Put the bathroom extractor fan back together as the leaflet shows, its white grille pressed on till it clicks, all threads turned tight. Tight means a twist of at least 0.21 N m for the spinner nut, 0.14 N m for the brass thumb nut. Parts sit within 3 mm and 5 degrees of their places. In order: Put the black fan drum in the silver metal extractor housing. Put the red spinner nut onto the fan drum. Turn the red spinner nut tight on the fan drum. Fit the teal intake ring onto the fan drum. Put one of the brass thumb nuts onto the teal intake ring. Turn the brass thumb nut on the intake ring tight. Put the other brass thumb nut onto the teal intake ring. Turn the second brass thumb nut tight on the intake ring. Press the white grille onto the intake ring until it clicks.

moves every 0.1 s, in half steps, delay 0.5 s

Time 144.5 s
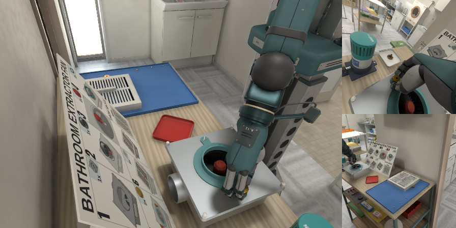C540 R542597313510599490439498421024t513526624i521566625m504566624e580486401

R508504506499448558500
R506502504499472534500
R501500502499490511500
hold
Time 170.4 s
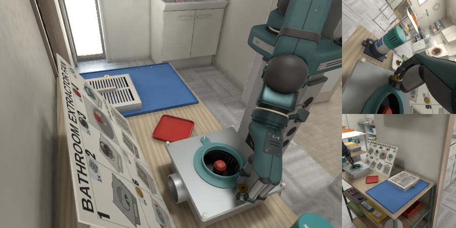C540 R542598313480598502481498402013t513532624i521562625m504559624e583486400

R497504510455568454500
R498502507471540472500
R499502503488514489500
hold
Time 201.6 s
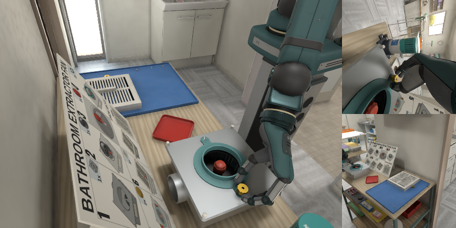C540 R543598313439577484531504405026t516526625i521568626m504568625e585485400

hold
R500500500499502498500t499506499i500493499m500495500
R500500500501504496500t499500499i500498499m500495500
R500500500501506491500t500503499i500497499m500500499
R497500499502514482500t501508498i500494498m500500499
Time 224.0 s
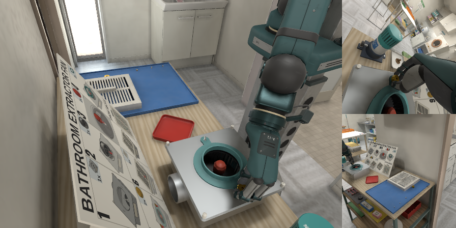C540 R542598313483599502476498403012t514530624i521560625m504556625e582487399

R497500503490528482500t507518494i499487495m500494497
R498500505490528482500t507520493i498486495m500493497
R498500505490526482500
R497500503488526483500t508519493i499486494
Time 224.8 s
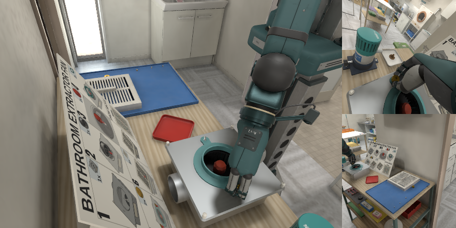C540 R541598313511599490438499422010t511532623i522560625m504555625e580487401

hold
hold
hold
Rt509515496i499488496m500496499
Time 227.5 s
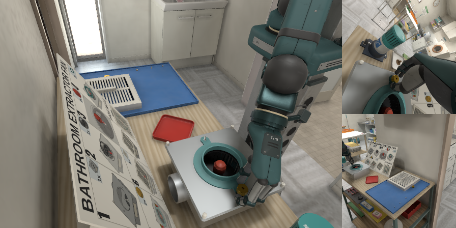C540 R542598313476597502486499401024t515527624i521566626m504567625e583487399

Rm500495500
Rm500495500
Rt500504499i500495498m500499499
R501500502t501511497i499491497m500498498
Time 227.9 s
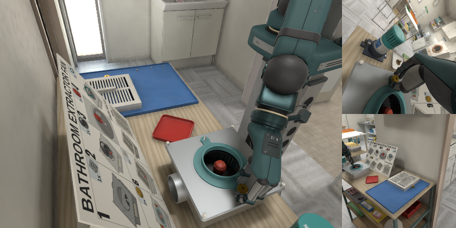C540 R542598313476597502486499401018t515528624i521561626m504562625e583487399

hold
Rt501512497i499491497m500496498
R498500501498508494500t501513497i500490497m500495498
R498500501496514489500t502514497i500489497
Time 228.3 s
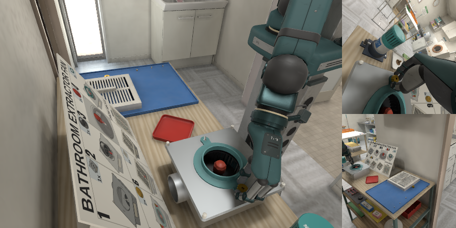C540 R542598313476597502486499401015t515528624i521561625m504557625e583487399

R496500501495520485500t502514496
R496500501495526480500
R496500501493528481500
R495500504493526481500
R495500504492528482500
R495500504492528482500t504514496i498489496
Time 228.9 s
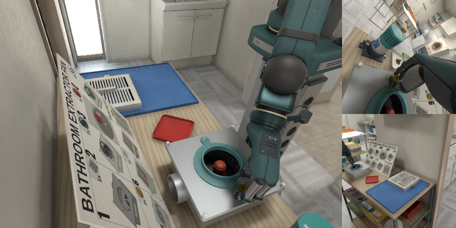C540 R542598313480598502481498402013t515530624i522560625m504557625e582487399

R495500504492528482500t506516495i498487495m500494497
R495502504490528482500t506518494i498486494
R496500506488528483500t507519494i498485494
R496500506490528482500
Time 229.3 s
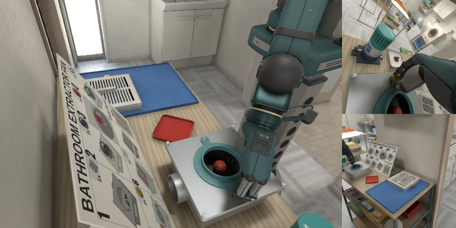C540 R542598313495600500461498408012t513531624i522560626m504557625e581487400

R497500503490526482500t508519494
R498500505488526485500
R498500505489522487500
R499500503492518488500
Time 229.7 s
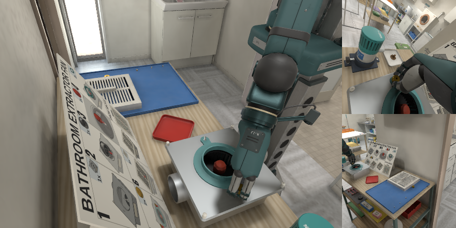C540 R542598313508599492442498418011t512531623i522559626m504556624e581487400

hold
Rt510519494i499484494m501496499
hold
hold
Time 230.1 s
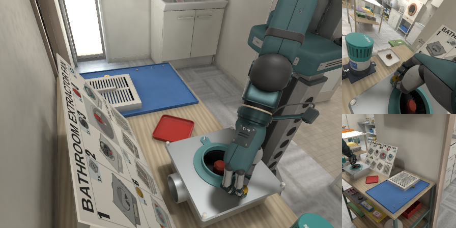C540 R541598313518597481427500432011t511532623i521560626m503556624e580486401

R500500500t506510497i499491497m500498499
Rt499500500i499500500m499500500
R502500499501498502500t500498500i500502500m500502500
R502500499501494504500t500496500i500504500m500504500
R501500497505486509500t502493500i500507499m500510500
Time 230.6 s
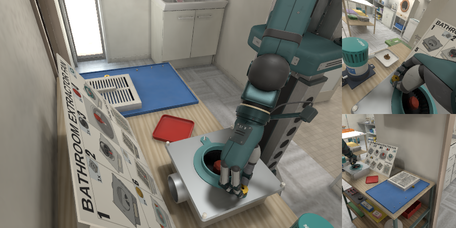C540 R541598314521595476422502438011t511532623i521560626m504555624e580486401

R501500496512476515500t503494501m500511501
R502498495517460526500t504498501i500503500
R507498495523444536500m501503501
R509498495523436543500i500499500m501500500
R509500495519436542500t501501500
R508500497515448537500
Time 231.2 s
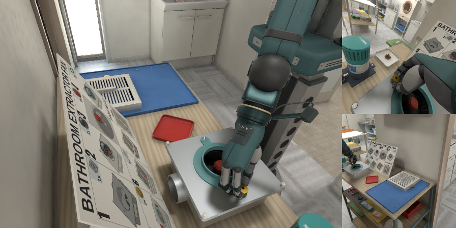C540 R541598313519596479425500434020t511528623i521565626m503561624e580486401

R506500500510460528500
R504498501503478516500
hold
R500500500500498500500
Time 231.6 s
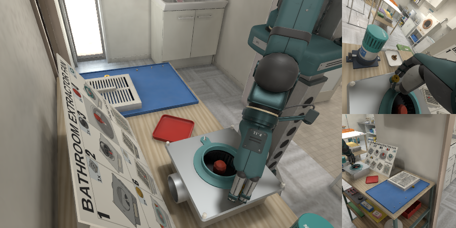C540 R542598313498600498456497410028t514525624i521568626m504568625e581487400

R500500500500500500500
Rt500505500i500495500m500496500
hold
R500500500t500505500i500495500m500496500
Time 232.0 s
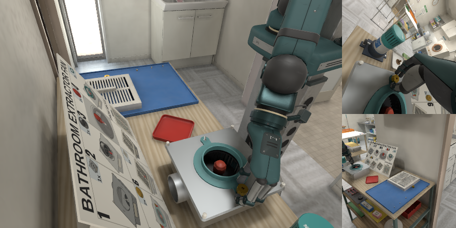C540 R542598313476597502486498401027t515526624i521568625m504568625e583487400

Rt500499500i500495500m500496500
Ri500495500m500496500
Ri500500499m500496501
Ri500501499m500496500
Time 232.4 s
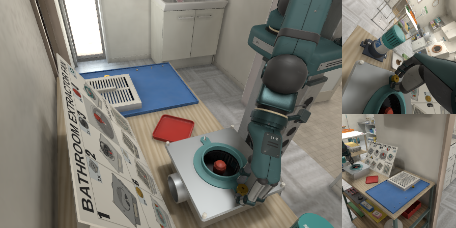C540 R542598313476597502486498401022t515528624i521565625m504566625e583487400

Rm500495500
Rm500494500
Rt501504499i500499500m500499499
Rt501510498i500495499m500498498
Rt501511497i500494498
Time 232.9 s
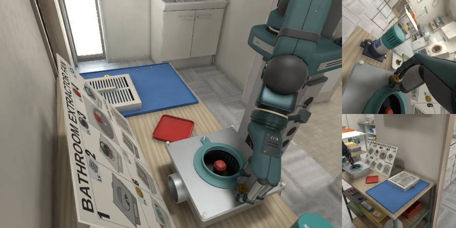C540 R542598313476597502486498401018t515528625i521561626m505560625e583487400

Rt501510497i499494498m500496498
R500500500500506494500t501512497i499493498
R498498501498514488500t502514496i499492497m500495497
R496498499495520485500
R496500499494526483500t503514496i500491497m500494498
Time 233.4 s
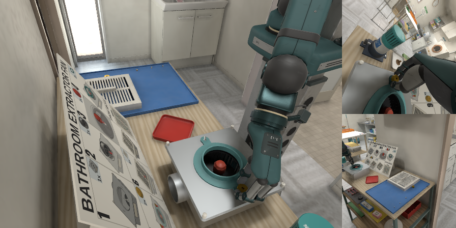C540 R542598313476597502486498401014t515530624i521562625m504557625e583487399

R496498501493528481500t503516495i500491497
R496500501493528481500t504518495i499490497
R494500502492528482500t504516495i499491497
R494500502492528482500
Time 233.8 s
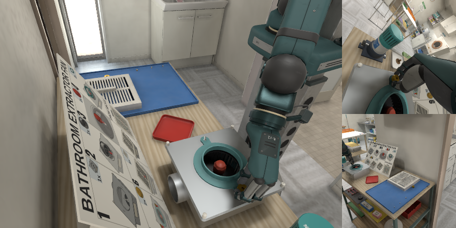C540 R542598313482598502479498402013t514531624i521561625m504557625e582487399

R495500504492528482500t505518494i499490496m501494497
R495500504490528482500t506520494i499488496m501493497
R495500504488528483500t506520493
R497500503488528483500
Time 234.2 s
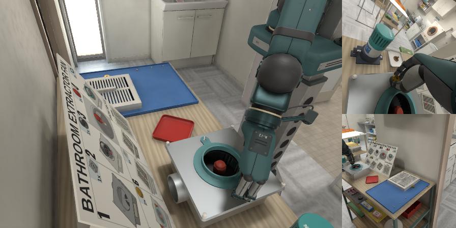C540 R542598313496600499459498409012t513531624i521560625m504557625e581487400

R497500503490526482500t507520493i498487495
R499500503490526482500
R499500503489522487500
R499502503492516490500
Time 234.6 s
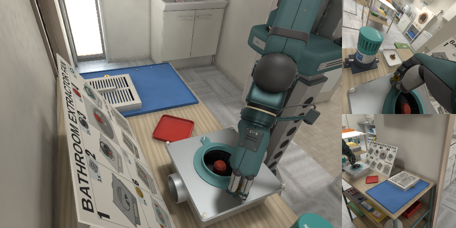C540 R541598313509599491440498420011t512532624i522560625m504556625e581487400

R501502502495510493500t510520493
R500500500
hold
hold
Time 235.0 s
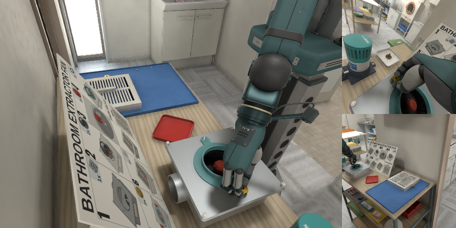C540 R541598313519596480425501434011t511532623i521560625m504556625e580486401

Rt505510498i500493498m500497499
Rt500500499i500499500m500499500
Rt500498500i500502500m500502500
Rt501496500i499504500m500504500
Rt502492501i500509500m500513500
Rt504492501i500509500m500514500
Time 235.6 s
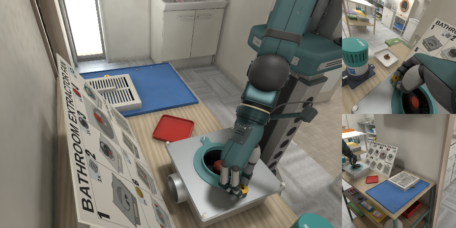C540 R541598314521595476421502438011t511532623i521561625m504556625e580486401

Rt503496501i500504500m500509500
Rm500502500
R500494500501498502500t501501500i500499500m500499500
R500484500502492506500t501501500
R500470500503486509500
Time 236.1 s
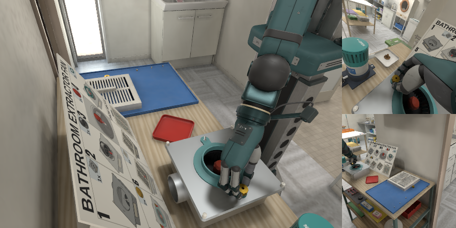C540 R541598313521595476421502438022t511527624i520566625m504562625e580486401

R501458502506482513500
R488456521502484518500
R468462549493492522500
R452472574484502522500
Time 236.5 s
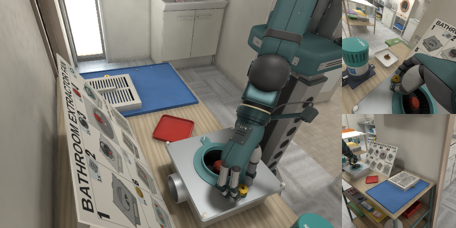C540 R541598313521595476422502438032t514523625i521570625m504571625e580486401

R445482585480508522500
R442488588480512522500
R442490588480514522500
R440492589480516522500
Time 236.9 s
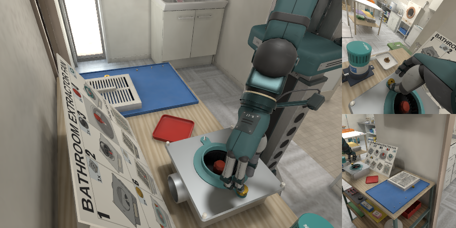C540 R540590315513597481430495429031t515524625i521570625m504570625e582481405

R440492589483516523500
R440492589485516524500
R440494589487518524500
R437498587488518521500
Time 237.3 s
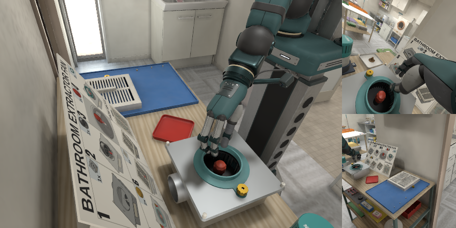C540 R528585332496594467429474435031t515524625i521570625m504570625e580474415

R436500586491520518500
R437502587496520514500
R437504587500520513500
R436508586501520510500
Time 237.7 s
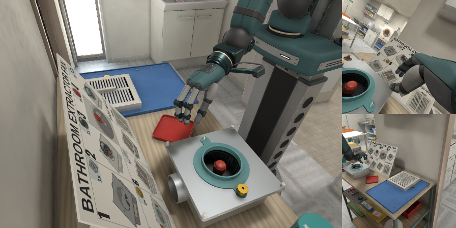C540 R515582351475587457428453448031t515524625i521570625m504570625e575473421

R435510586504520505500
R435512586506520500500
R436514586508520497500
R436516584510520492500
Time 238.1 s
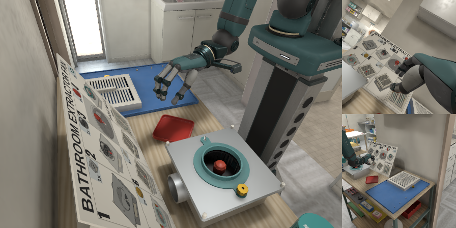C540 R501581369458579456429441461031t515524625i521570625m504570625e567475426

R434518584511518488500
R434520584512518485500
R434522584512518481500
R434524584511518477500
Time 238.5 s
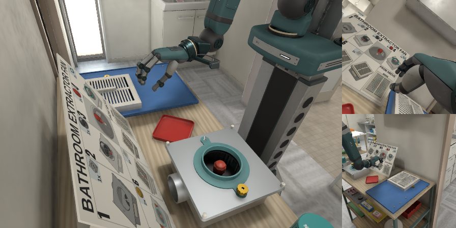C540 R487583388448578465427439471031t515524625i521570625m504570625e560477432

R435526582512516473500
R435526582511516471500
R434526584509516471500
R434528584509514471500
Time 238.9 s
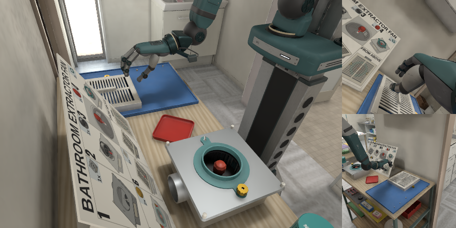C540 R473588406451585478418447477031t515524625i521570625m504570625e555478440

R434528584509512471500
R438526579505512473500
R445524572504512475500
R456518557504508482500
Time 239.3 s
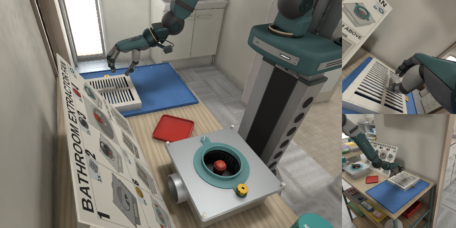C540 R460594424467594490407466484031t515524625i521570625m504570625e551481447

R470512542502504487500
R483508525502502493500
hold
R499500504
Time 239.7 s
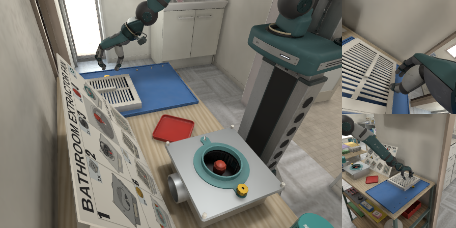C540 R446601441488599498401488493031t515524625i521570625m504570625e543489454

hold
hold
R500516500
R500532500
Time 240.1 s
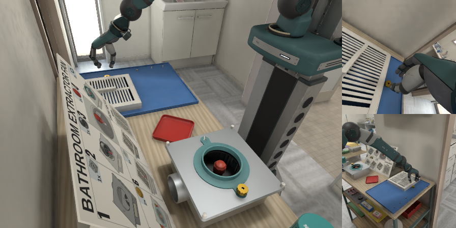C540 R440604451500600500400500497031t515524625i521570625m504570625e538497458

R499542498
R500546500
R500540500
R500530500
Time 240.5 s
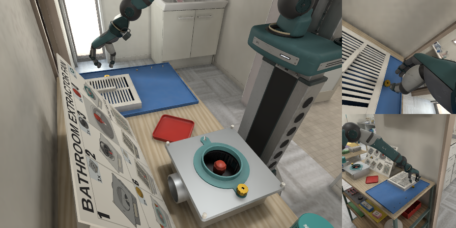C540 R440604451500600500400500497031t515524625i521570625m504570625e538497458

R502516499
hold
hold
hold
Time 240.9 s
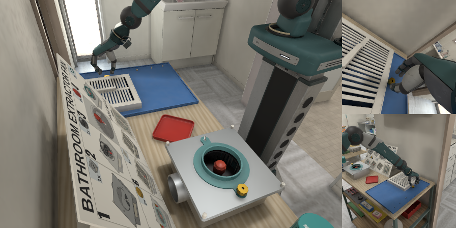C540 R440612451500600500400500497031t515524625i521570625m504570625e535502458

Rt500506500i500496500m500495500
hold
R500500500t500505500i500496500m500495500
Rt500505500i500496500m500495500
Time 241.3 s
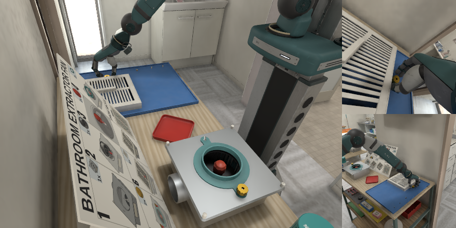C540 R440616451499600500400499497031t515524625i521570625m504570625e534504458

Rt500505500i500496500m500495500
Rt500505500i500495500m500495500
Rt500500499i501500500m500495500
Rt501505498i500498499m500499499
Rt501511497i500494498m500499499
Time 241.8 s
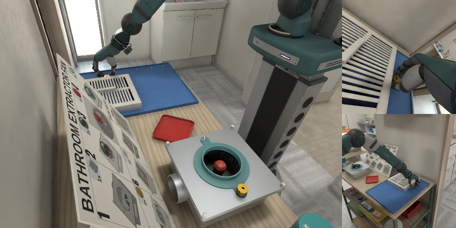C540 R440616451499600500400499497021t515529625i521566625m504565625e534504458

Rt501513497i500493498m500498498
R500496500t501511497
R500480500i499493498
R501462497
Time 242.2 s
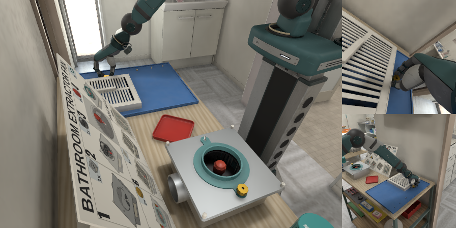C540 R440616451499600500400499497016t515531625i521563626m504560626e534504458

R514448485500498500500t500510497m501496499
R529444469499496498500
R547456448499490498500i500492498
R562470430500486500500t501512496i500491497
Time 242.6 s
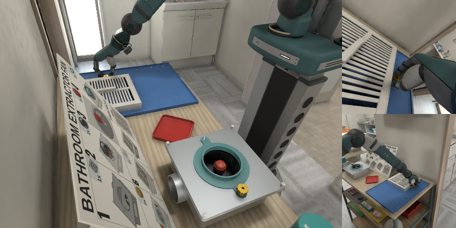C540 R440616451499600500400499497013t515533624i522563625m504561625e534504458

R568476421500486500500t501513496i499490497m500495498
R569476419499484498500
R569478419499484498500
R569478419499484498500
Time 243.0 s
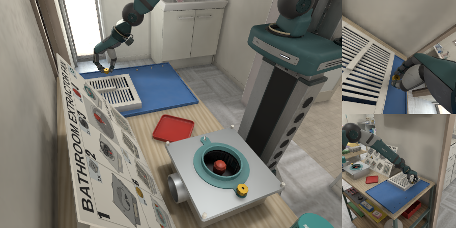C540 R443606448500600500400500495013t515533624i521563625m504561625e538496456

R569476419500482500500
R569476419500482500500
R570478416499482498500
R570478416499480498500
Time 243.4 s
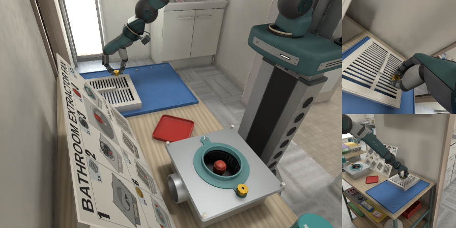C540 R457600432499600500401499484013t515533624i521563625m504561625e546485450

R571478418499480498500
R571480418499480498500
R570486416499478498500
R572490416499478498500
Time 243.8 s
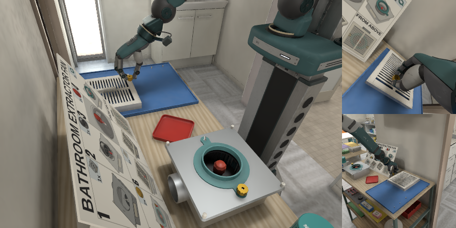C540 R472595415499600500404499471013t515533624i521563625m504561625e556477443

R572494416500478500500
R574498415500478500500
R572500416499478498500
R572502416499478498500
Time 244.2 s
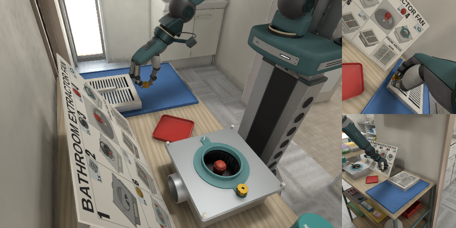C540 R487590398499600500410499457013t515533624i521563625m504561625e565472438

R574502415500478500500
R573502418498478501500
R569504423500480500500
R561504432499482498500
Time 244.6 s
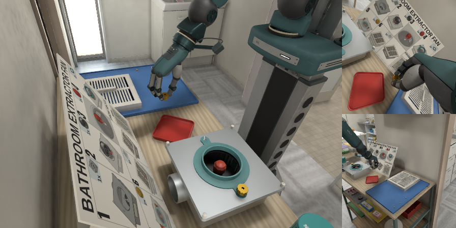C540 R503589380499600500418500442013t515533624i521563625m504561625e571469432

R542510451500488500500
R526516472498494501500
R512512487
R505502496500500500500
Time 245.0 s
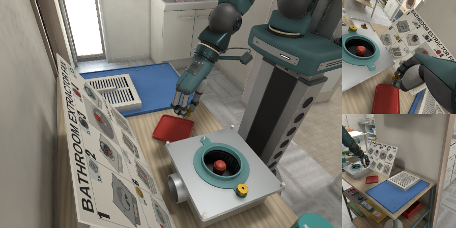C540 R518589363499600500429500429013t515533624i521563625m504561625e576470426

hold
R502500499500500500500
hold
R501508496t500513496m500495497
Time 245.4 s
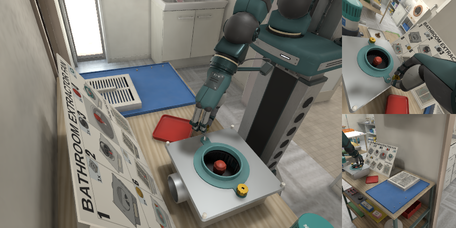C540 R527592352500600500436500423013t515533624i521563625m504561625e579471420

R500516494
R499518496
R499514498
R500512500
